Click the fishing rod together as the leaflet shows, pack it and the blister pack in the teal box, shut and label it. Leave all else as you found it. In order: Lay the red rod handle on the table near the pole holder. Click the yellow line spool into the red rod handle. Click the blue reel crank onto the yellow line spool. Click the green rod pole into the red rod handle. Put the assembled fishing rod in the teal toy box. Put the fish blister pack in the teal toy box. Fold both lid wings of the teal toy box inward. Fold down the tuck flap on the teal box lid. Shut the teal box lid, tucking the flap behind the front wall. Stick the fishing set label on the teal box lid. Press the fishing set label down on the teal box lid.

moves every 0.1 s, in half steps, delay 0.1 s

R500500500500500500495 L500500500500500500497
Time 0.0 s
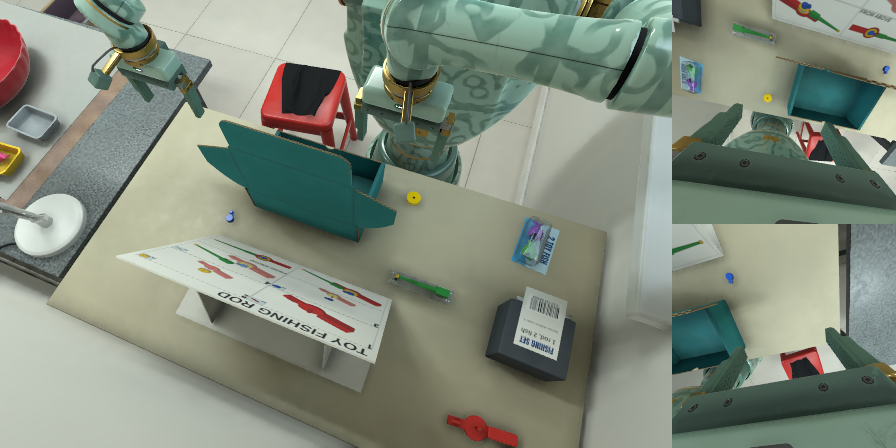C567 R413649380500600501407500536110e418588452 L519628339500600500407500536110e586567311

R502502500498496500500 L489496509508496505500
R504506498496490500487 L469490520523488512493
R506514494492480501500 L450482526544476521500
R507524491486470499488 L432472527564466530493
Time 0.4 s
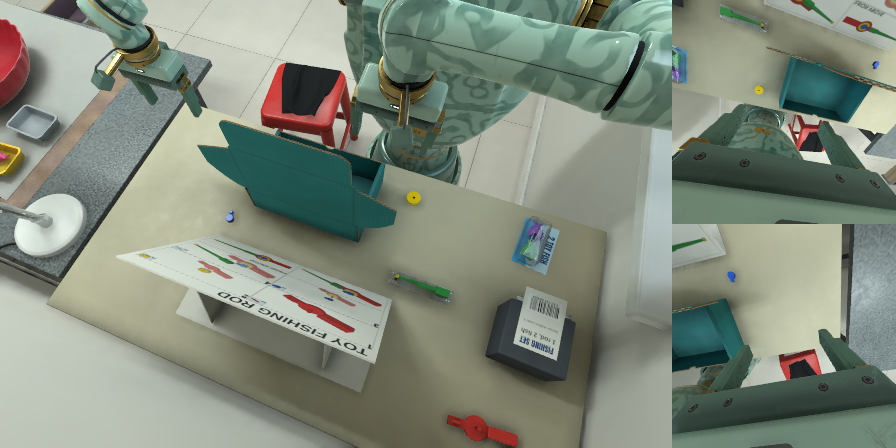C567 R413651380500600497404501529093e418589453 L512626342490598517404486526100e586574308

R509528489484466499500 L427460517577462535500
R509528489484464499488 L430450503581462536494
R509528489484462499500 L437444484581462538500
R511528489482462499488 L442440468581462540493
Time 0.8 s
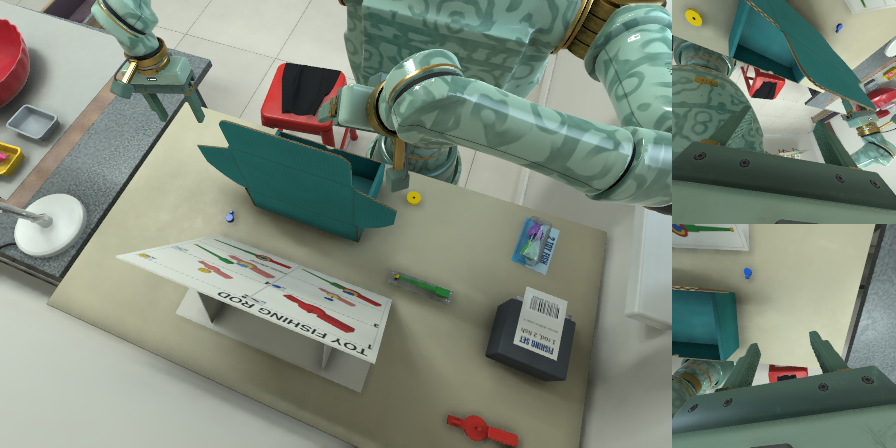C567 R415657377504599486400504501069e420590456 L497616343457567560411459481087e591598301

R511528491482464501500 L448434450579460543500
R511528491484464501488 L457430433577460543494
R511528491484464499500 L470428414575458543500
R509528491484464499495 L479430395575456543493
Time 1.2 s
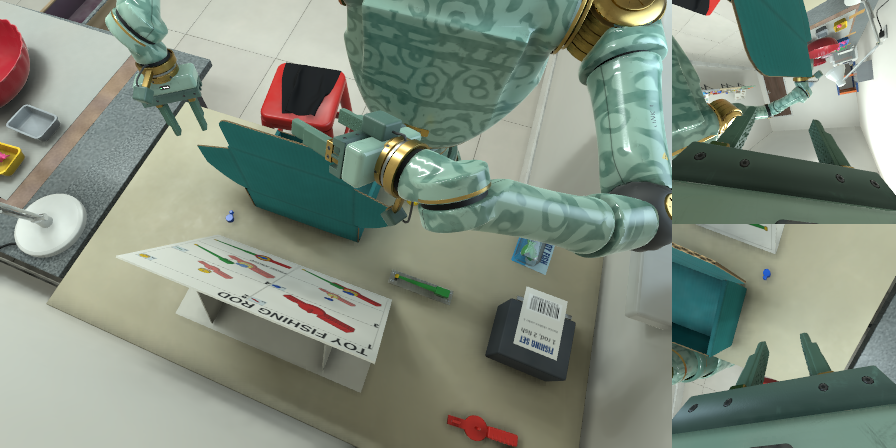C567 R418664375510596475404503473045e420591458 L487601329425510565437460433074e596623302

R508522493486468501500 L492436380573454543500
R508514495490478501500 L505446369569452539494
R506508498494488500500 L518460360569452535500
L528476356568452531493
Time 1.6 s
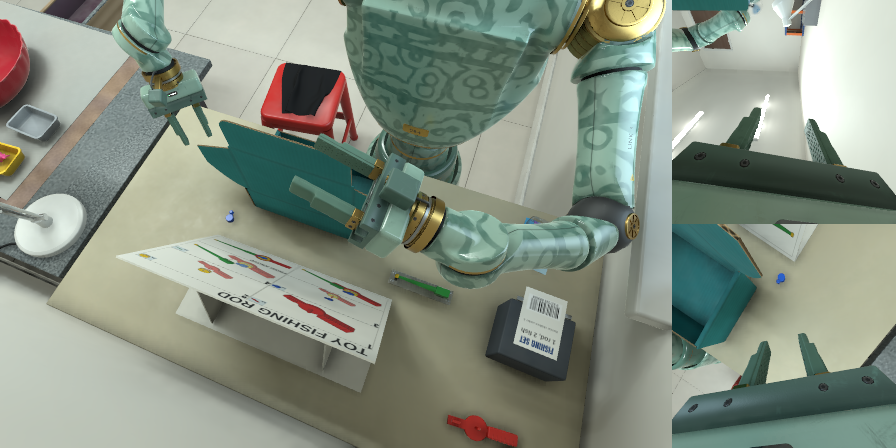C567 R419668374514594469410500456040e420592459 L488590301412461528473492404061e597643310

L538496353566452527500
L546514352566452523494
L550534360564454520500
L553552368563454516500
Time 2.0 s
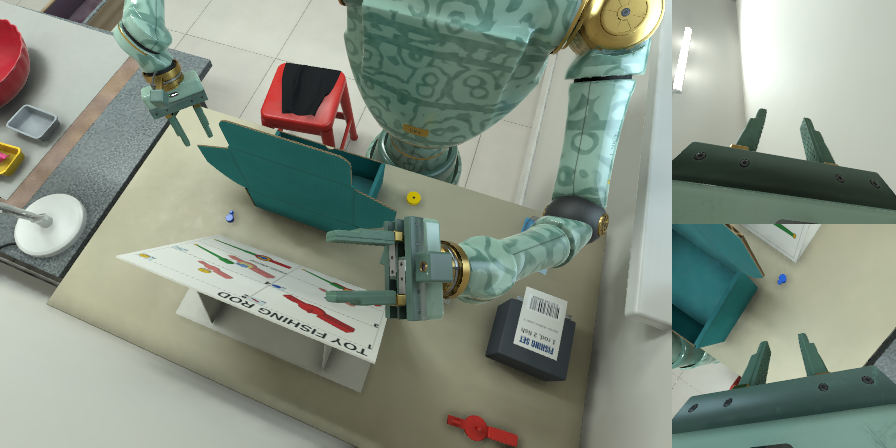C567 R419668374514594469410500456040e420592459 L497593269420446474505537407048e597655317

L555570378565456511500
L554582390565460507500
L553600404564462501500e513508507
L552612420564462495500
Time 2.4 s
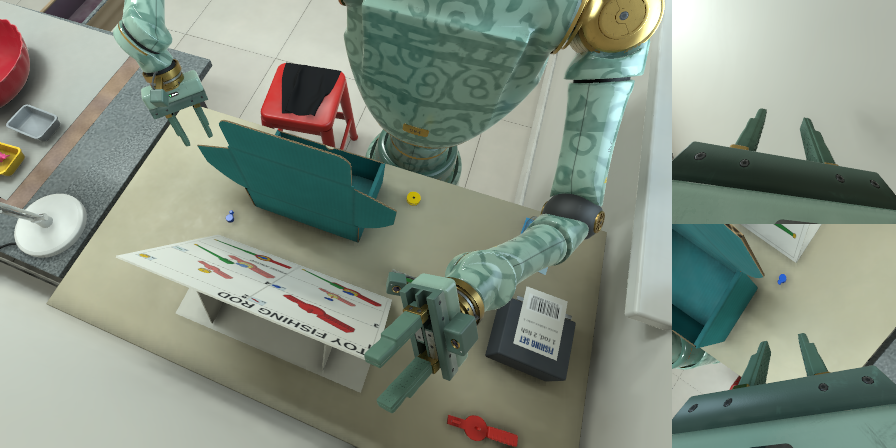C567 R419668374514594469410500456040e420592459 L509611245437466430526576440048e599658320

R500500500 L550622438564466491500
L547632455563470487500
L544634473563474484500
L541636489565476479500
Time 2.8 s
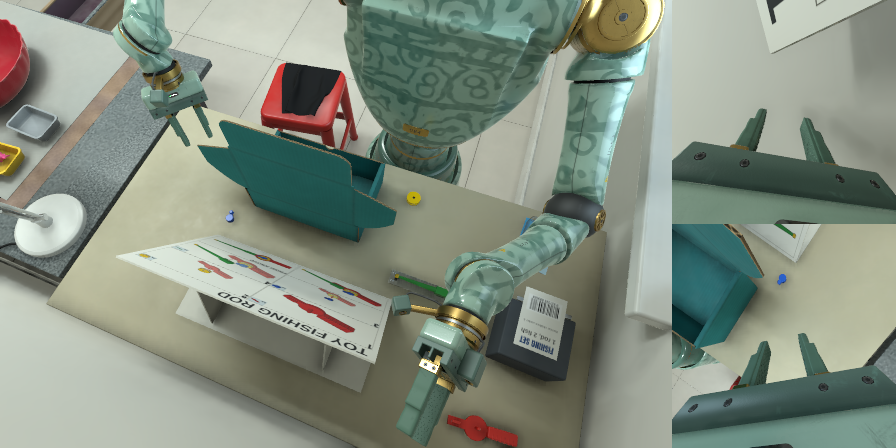C567 R419668374514594469410500456040e420592458 L519639234454509412542590487048e601659321

L540632505564480473500
L541626519562484472500
L546620531562488468500
L547612539562492466500
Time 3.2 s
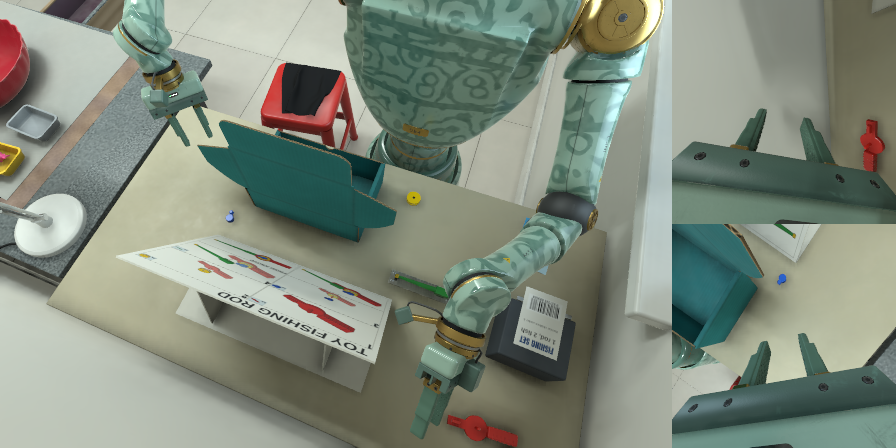C567 R419668374514594469410500456040e420592458 L527665237469552420557577529048e598660322

L553596538562494466500
L563582536560494466500e466490494
L577564517558486474500
L591542488555472488500
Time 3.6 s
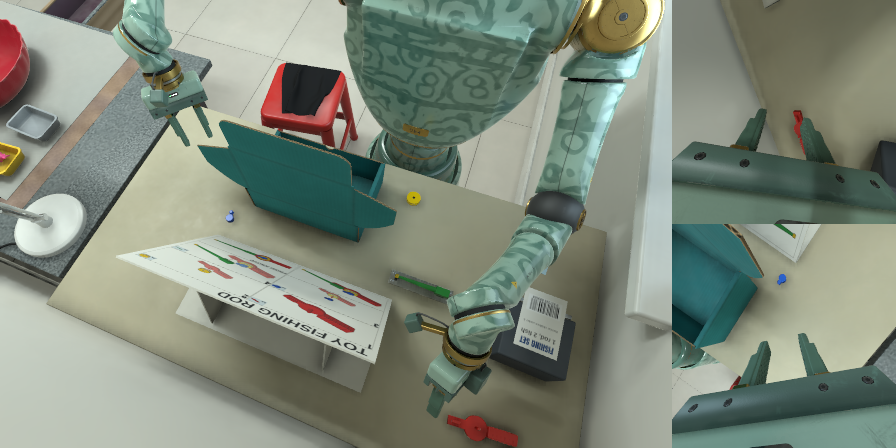C567 R419668374514594469410500456040e420592458 L541686245493589456569537562048e592658321

L601520459544456503500
L600498437529444516500
L587486432514444521500
L568482441503454518500
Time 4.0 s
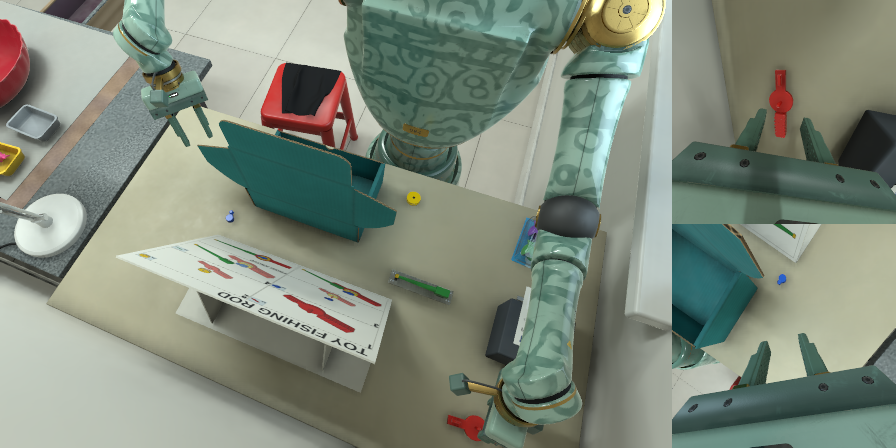C567 R419668374514594469410500456040e420592458 L560689235497597478542522588048e591649314

L539486463499472510500
L517492485496488504500
L504498498
hold
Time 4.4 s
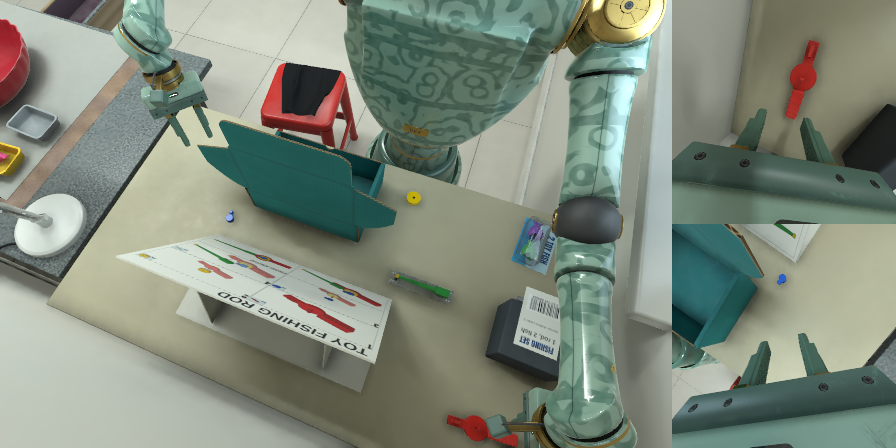C567 R419668374514594469410500456040e420592458 L567687228494597477525524594048e594642309

hold
L500500500
L498512502
L494526504
L488542507500502500500
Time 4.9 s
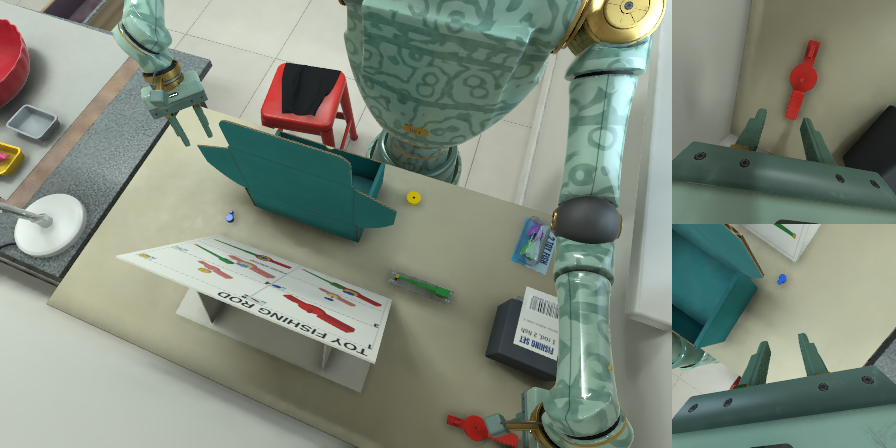C567 R419668374514594469410500456040e420592458 L566690229494597477525524594048e593643310

L487550509500504500500
L492542507
L498528502498500500460
L500514500498500500460
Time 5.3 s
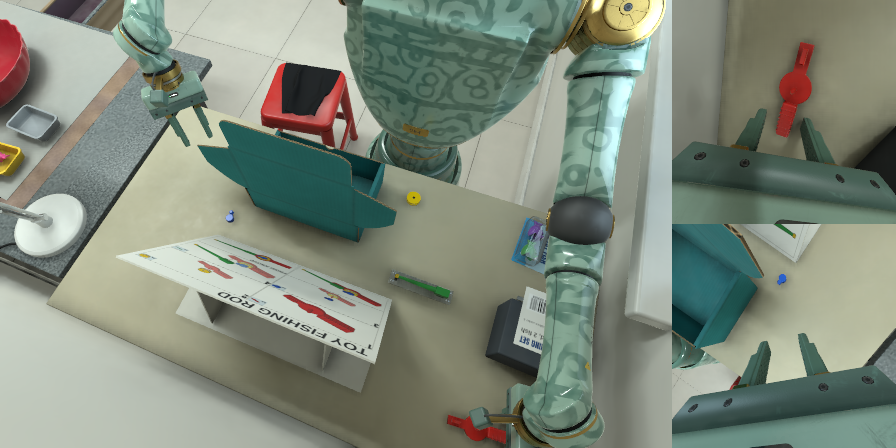C567 R419668374514594469410500456040e420592458 L565699230494597476526524593034e593645311

L500506500500500500466
L500504502
L500506502
hold
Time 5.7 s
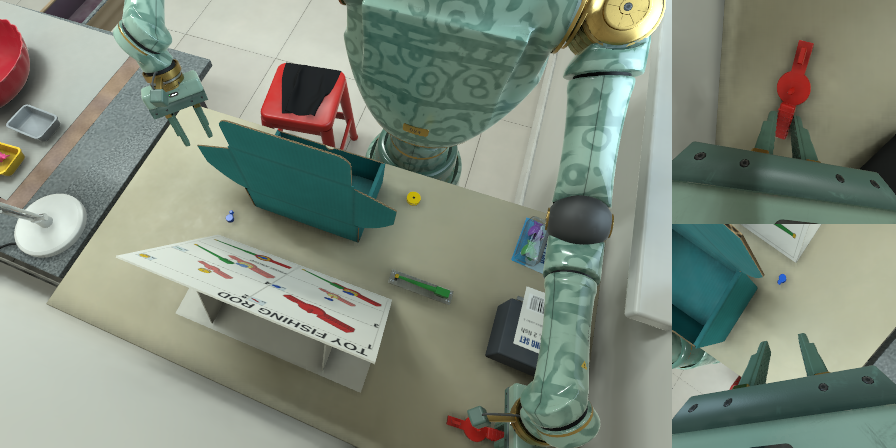C567 R419668374514594469410500456040e420592458 L565699230494597476526525593020e593645311

hold
L502494502
L500480504
L493460515
L484450531
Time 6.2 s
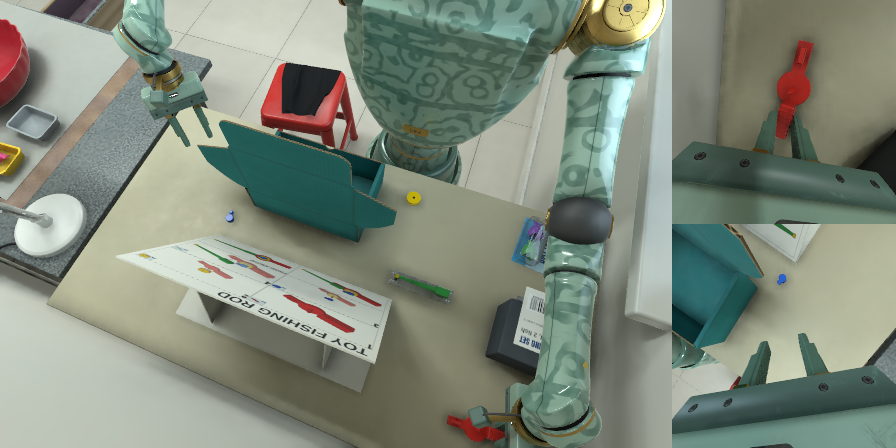C567 R419668374514594469410500456040e420592458 L564697230494597476526524593020e593647312

L472464558
L461486577
L460498581
L463500573
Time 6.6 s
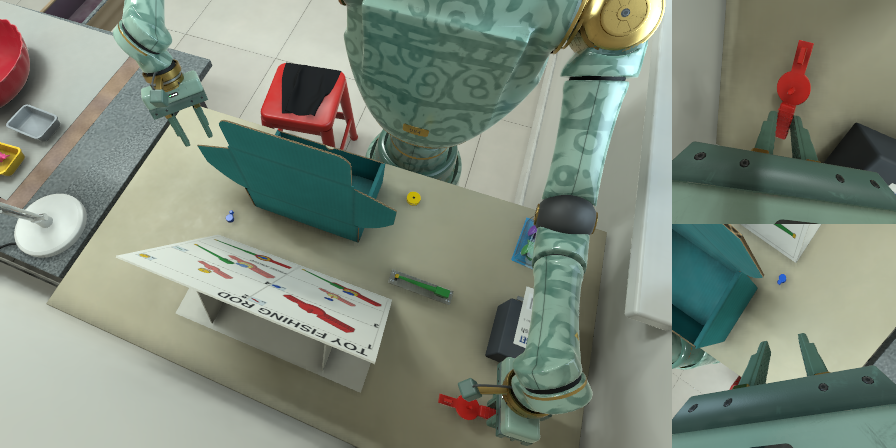C567 R419668374514594469410500456040e420592459 L559691241493597476526525593020e592655318

L472502554
L484500533
L493500515
hold
